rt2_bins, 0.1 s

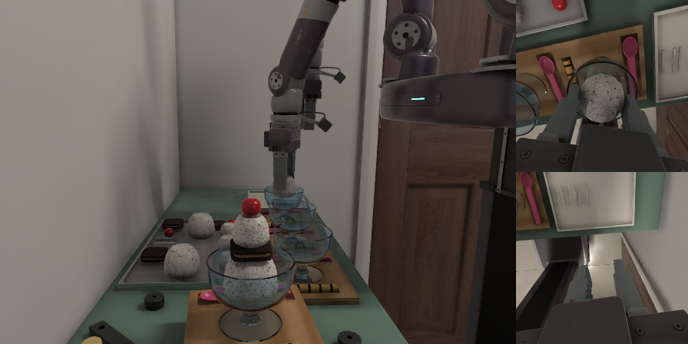R 274 -333 220, 0 0 -100, 11 -99 0, 30. L 358 -125 103, 0 0 -100, -38 -93 0, 53. Base. Camera 448 701 272, -3 -98 -18, -100 3 1

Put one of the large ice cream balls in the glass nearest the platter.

0 128 128 128 128 128 128 173 128 128 124 128 128 128 127 128 128 128
